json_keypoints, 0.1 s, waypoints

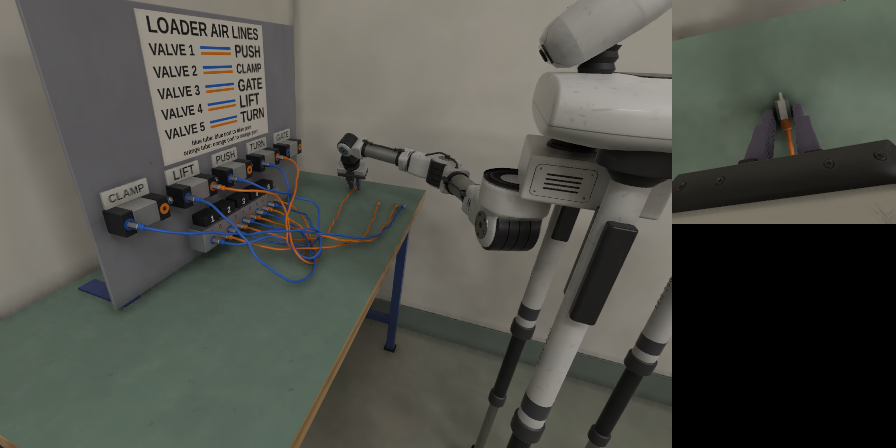R 776 -514 15, 4 -50 -87, -100 -8 0, 22. Base. Camera 304 758 503, 36 -82 -44, -91 -41 2
{"arm": {"points": [771.7, -454.3, 119.3, 797.0, -512.6, 15.3, 754.9, -515.8, 15.5]}, "base": [0.0, 0.0, 0.000]}

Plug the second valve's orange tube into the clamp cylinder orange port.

{"arm": {"points": [772.4, -455.8, 116.6, 786.1, -514.4, 12.4, 765.8, -516.0, 12.6]}, "base": [0.2, 0.0, 0.000]}
